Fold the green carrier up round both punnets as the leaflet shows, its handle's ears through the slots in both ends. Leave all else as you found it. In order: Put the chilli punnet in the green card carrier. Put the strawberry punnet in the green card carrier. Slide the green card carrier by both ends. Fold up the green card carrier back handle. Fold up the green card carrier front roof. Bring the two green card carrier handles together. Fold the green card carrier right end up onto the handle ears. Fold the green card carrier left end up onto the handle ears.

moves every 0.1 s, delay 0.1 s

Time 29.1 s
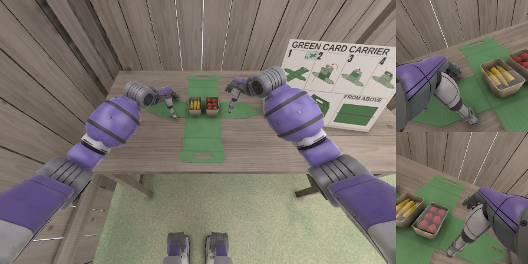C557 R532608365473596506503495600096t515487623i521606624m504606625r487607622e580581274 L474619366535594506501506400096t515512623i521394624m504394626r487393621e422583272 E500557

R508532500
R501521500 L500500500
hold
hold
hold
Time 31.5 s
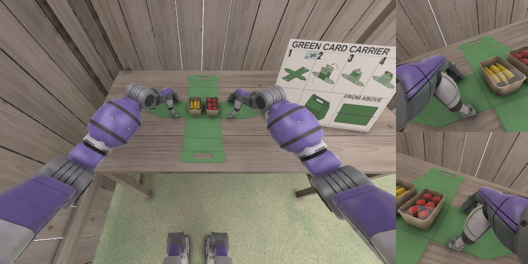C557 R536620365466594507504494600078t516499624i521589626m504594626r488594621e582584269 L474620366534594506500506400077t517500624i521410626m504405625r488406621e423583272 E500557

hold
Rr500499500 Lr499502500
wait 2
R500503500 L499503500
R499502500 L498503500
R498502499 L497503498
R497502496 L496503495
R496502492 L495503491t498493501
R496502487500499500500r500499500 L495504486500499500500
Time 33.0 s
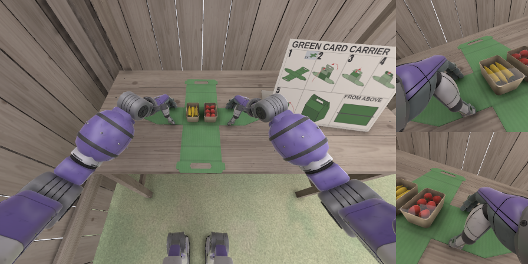C557 R534620353466594507503494600076t516502624i521588626m504597626r488596621e586587260 L472620354534594506501506400076t517498625i521410626m504403625r488404621e416586262 E500557

R495503454 L496506451500499501500r500502500
R495503452500499500500 L496507450
R496503453 L497507451
R496503457 L498507455
R496504464 L498506463500499500500
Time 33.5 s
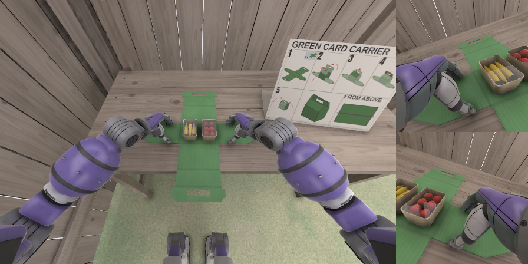C557 R532620329466594507502493600075t516502625i521588626m504597625r488597621e592589241 L470620330534594506501506400075t517496625i521410626m504401625r488402621e407587243 E500557

R498504476t499504501i500501501m500495500r500499501 L499506474
R499503489t499497501i500507501m501500500r500502501 L499505487
R499503496t499489500i500512500m500505500r500506500
Rt499486499i500513499m500507500r500508500 L500504498
R500503498t499486497i500509498 L500503498
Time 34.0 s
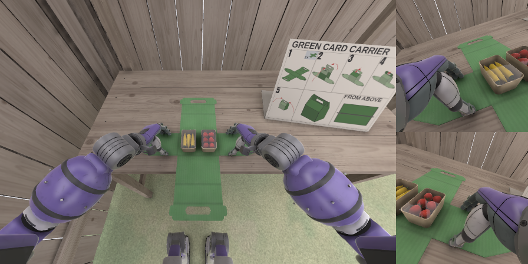C557 R531620319466594507502494600080t516502626i521595627m504598626r488599622e594588233 L469620319534594506502506400075t517496625i521410626m504401625r488402621e404586234 E500557

Rt498491497
Rt499494498
Rt499500500 L499502498
Rt500502501r499500500
R500500500t500503501 L500503499
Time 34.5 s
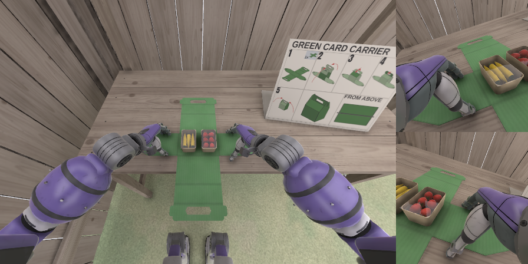C557 R531621319466594507502493600096t515486622i521602626m504605626r488605622e594588232 L469620318534594506502506400075t517496625i521410626m504401625r488402621e404586234 E500557

R500490500t500502501
R500473501t500504501i500501500m500499500
R499461501t500507502i500498501m500498500r500499500
R500457501t501500500i500502499m500500499
R500467500t500498500m500501500 L500502499
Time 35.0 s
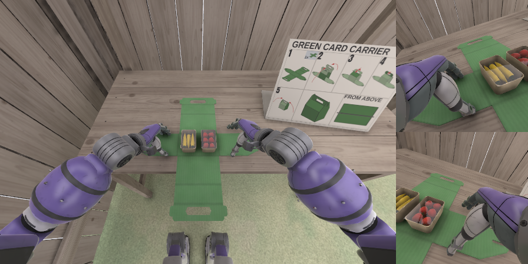C557 R531611319466594507502493600096t515491624i521602625m504604626r487605622e595587236 L469620319534594506502506400075t517497625i521410626m504402625r488403621e404586234 E500557

R500484500m500501500
hold
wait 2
Rm500499500
Ri498505498m500485500r500492501
Rt500499500i496506498m500460487r501463495
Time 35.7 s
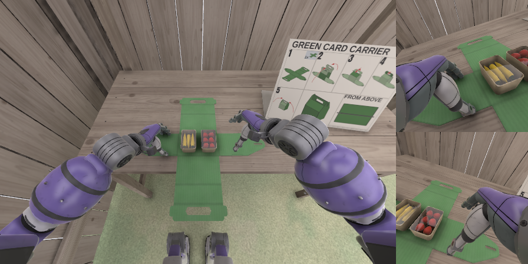C557 R531602319466594507502494600096t515490624i521600626m504604625r487604622e596586240 L469620319534594507502506400075t517497625i521410626m504402625r488403621e404586234 E500557

Rt500498500i495506498m502445464r502443473
Rm502457452r503447450
Rm502480463r504472454
Rr502493474
Rm500499495r499499492
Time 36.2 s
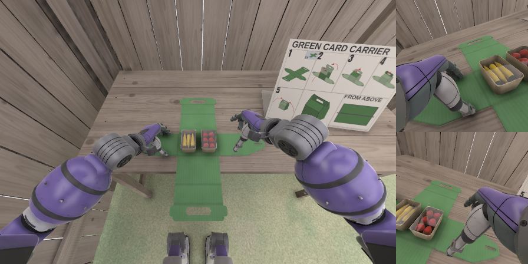C557 R531602319466594507502494600072t515488623i516605624m506546585r491542585e596586240 L469620319534594507502506400075t517497625i521410626m504402625r488403621e404586234 E500557

Rr500500495
Rr500501496
Rt500504501i499494501r500501497
R493502513499500498500t500512502i499489502
R485506530499500495500t500515501i500485499 L500503499
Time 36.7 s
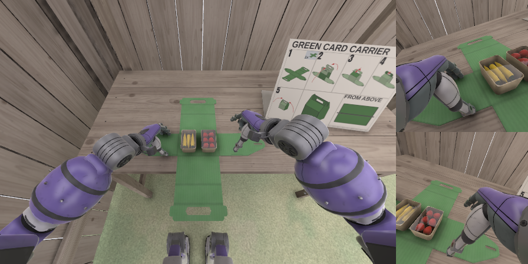C557 R531602319466594507502494600070t515489623i515604624m506544575r490540567e596586240 L469620319534594507502506400075t517497625i521410626m504402625r488403621e404586234 E500557

R480508540499499493500t500514496i500487494
R478509543499499493500t500511492i500489489
R478508543499500493500t501511484i501489484
R479508542499500494500t501509486i502489488 L499502499
R479508542499500494500t501511490i502490494
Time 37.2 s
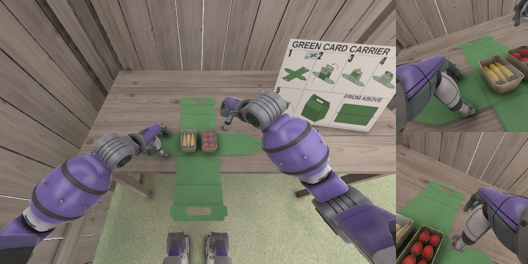C557 R522606336475597504501496600041t515508619i515583617m506544575r490540566e580589261 L469620319534594506502506400076t517497625i521410626m504402625r487403621e404586234 E500557

R479509542499500493500t499503498i499501500
R479509542499499493500t500505498i500498499m500500497r500500498 L500502499
R479509542499499494500i500497499m500500499r500500499
R480509542500500494500t501504499r500499500
R479509542500500493500t501503500m500500501r500500501
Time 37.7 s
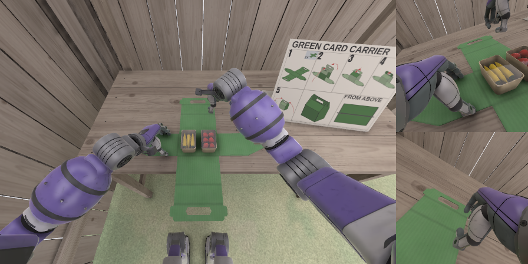C557 R510611361489599501499499600024t516520607i516573607m506544573r490540565e562583280 L469620318534594507502506400076t517497625i521410626m504402625r488403621e404586234 E500557

R480509541500500493500t500501500
R480508541500500494500t500497500
R485510530500500496500t500499500e468470520
R493512513t500502499i500497499r500500499e486484509
R500514502t500503500i500499500r500499500e499497502
